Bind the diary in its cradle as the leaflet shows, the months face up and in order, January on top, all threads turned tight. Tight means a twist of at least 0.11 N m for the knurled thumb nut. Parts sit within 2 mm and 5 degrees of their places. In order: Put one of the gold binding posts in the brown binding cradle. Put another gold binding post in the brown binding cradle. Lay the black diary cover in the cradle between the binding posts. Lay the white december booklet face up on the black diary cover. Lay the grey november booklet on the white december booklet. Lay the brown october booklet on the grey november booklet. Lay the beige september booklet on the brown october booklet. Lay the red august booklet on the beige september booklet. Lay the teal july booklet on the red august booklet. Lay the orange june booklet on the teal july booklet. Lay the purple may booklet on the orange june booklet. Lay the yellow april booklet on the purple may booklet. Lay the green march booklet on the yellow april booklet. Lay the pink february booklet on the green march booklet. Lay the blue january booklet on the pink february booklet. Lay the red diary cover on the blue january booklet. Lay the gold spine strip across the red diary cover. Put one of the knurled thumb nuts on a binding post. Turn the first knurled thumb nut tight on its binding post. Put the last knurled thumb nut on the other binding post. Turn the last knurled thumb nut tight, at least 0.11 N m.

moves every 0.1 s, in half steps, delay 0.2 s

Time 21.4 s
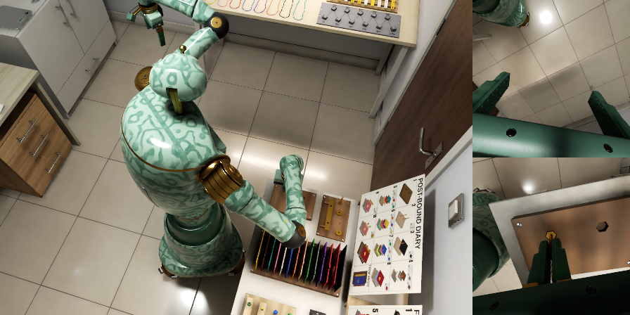C559 R547868429500600499597500477010e541806357 L412765552500600500445500584110e477731528

R500496498
R500488498
R502476499
R511462498
R526456496
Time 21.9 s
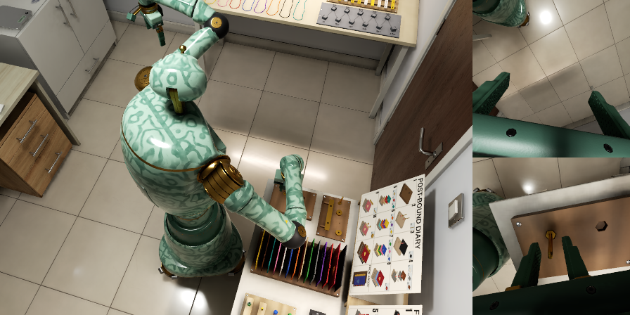C559 R547867429500600500597500477030e541806357 L412765552500600500445500584110e477731528

R549466491500502502500
R573478486
R592490485
R603498481
R605500481500502498500
